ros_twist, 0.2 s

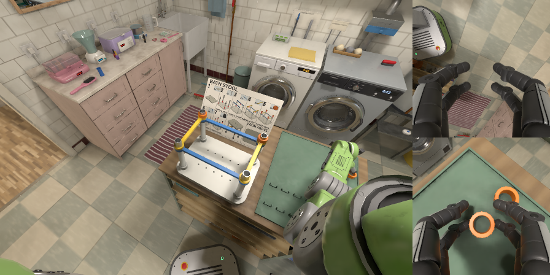R 400 -762 34, 7 -57 -82, -99 -12 1, 36, tips 19 -26 146, 18 26 146, -18 28 147, -18 -27 147. L 163 585 162, 0 0 -100, 26 97 0, 34, tips 18 25 146, 18 -25 146, -18 -25 147, -18 25 147. Base. Head -9 52. Camera 105 -12 807, 61 -10 -79, -17 -99 0

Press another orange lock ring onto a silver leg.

right_twist: {linear: {x: 0.000, y: 0.003, z: 0.042}, angular: {x: 0.00, y: 0.00, z: 0.00}}
right_gripper: {position: 0.037}
right_thumb: {thumb_x: 0.000, thumb_y: 0.000, thumb_z: 0.000}
right_index: {index_x: 0.000, index_y: 0.000, index_z: 0.000}
right_middle: {middle_x: 0.000, middle_y: 0.000, middle_z: 0.000}
right_ring: {ring_x: 0.000, ring_y: 0.000, ring_z: 0.000}
left_twist: {linear: {x: 0.000, y: 0.000, z: 0.000}, angular: {x: 0.00, y: 0.00, z: 0.00}}
left_gripper: {position: 0.035}
left_thumb: {thumb_x: 0.000, thumb_y: 0.000, thumb_z: 0.000}
left_index: {index_x: 0.000, index_y: 0.000, index_z: 0.000}
left_middle: {middle_x: 0.000, middle_y: 0.000, middle_z: 0.000}
left_ring: {ring_x: 0.000, ring_y: 0.000, ring_z: 0.000}
cmd_vel: {linear: {x: 0.000, y: 0.000}, angular: {z: 0.00}}
head: {pan: 0.00, tilt: 0.00}
